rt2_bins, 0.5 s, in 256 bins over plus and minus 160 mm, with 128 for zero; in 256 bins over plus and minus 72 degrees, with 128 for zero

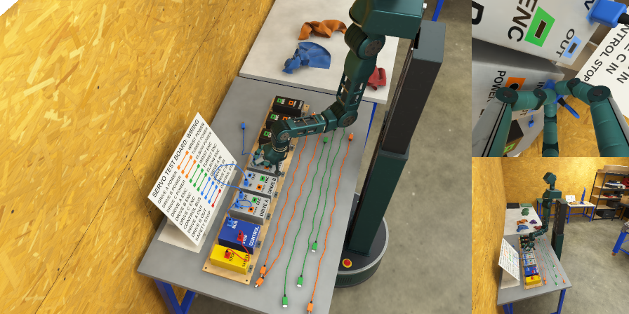R 398 186 89, 65 3 -76, 76 -1 65, 5, tips 0 -1 142, 14 8 150, -14 8 150. Base. Camera 43 1266 1556, 24 -58 -78, -94 -32 -5

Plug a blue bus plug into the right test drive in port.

0 126 128 136 128 128 128 250 128 118 136 158 145 155 98 145 154 128 128 128
